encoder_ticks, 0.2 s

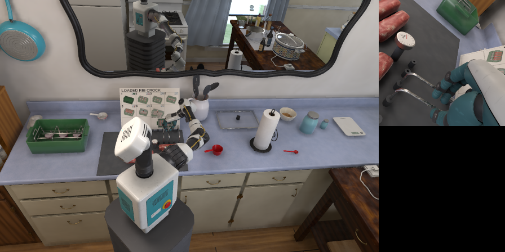R joints 23 61 61 99 -84 -75, 426 -556 88, 11 13 -98, 63 76 18, 13, tips 15 33 125, 24 61 126, 6 61 126, -10 40 66, -21 40 59. Torso joints 446. Base. Camera -523 376 1312, 47 -58 -66, -73 -68 7
2312,2743,2737,3179,1087,1192,13,15,33,125,24,61,126,6,61,126,-10,40,66,-21,40,59,446,0,0,2048

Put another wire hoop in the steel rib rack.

2317,2731,2722,3168,1087,1178,13,15,33,125,24,61,126,6,61,126,-10,40,65,-21,39,60,446,0,0,2048
